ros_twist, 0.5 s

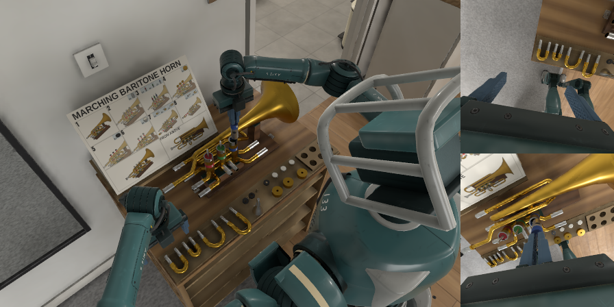R 544 -58 258, 0 -1 -100, -19 -98 1, 5. L 349 329 247, 1 0 -100, 0 -100 0, 110. Base. Camera -20 396 1037, 48 -37 -80, -64 -77 -3

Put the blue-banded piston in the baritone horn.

right_twist: {linear: {x: 0.002, y: 0.006, z: -0.005}, angular: {x: 0.01, y: 0.01, z: 0.00}}
right_gripper: {position: 0.000}
left_twist: {linear: {x: 0.000, y: 0.000, z: 0.000}, angular: {x: 0.00, y: 0.00, z: 0.00}}
left_gripper: {position: 0.110}
cmd_vel: {linear: {x: 0.000, y: 0.000}, angular: {z: 0.000}}
